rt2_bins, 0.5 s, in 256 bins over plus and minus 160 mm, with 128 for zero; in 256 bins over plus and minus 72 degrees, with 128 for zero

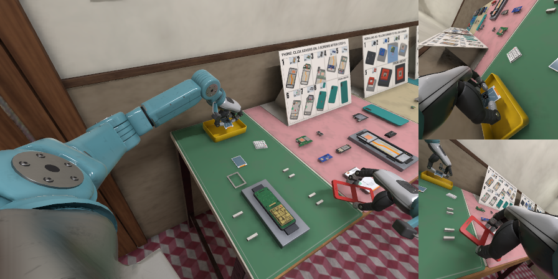R 631 6 57, 12 39 -91, 76 56 33, 45, tips 14 17 124, 21 76 126, 4 77 125. L 609 447 53, 5 20 -98, -96 26 0, 19, tips 17 -22 107, 17 -69 108, 6 -44 63. Base. Camera 158 62 489, 51 55 -66, 73 -68 0

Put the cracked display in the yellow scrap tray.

0 128 128 128 128 128 128 176 129 128 128 128 128 128 128 128 128 145 162 117 132 127 128 245 128 128 128 128 128 128 128 128 128 128 128 128
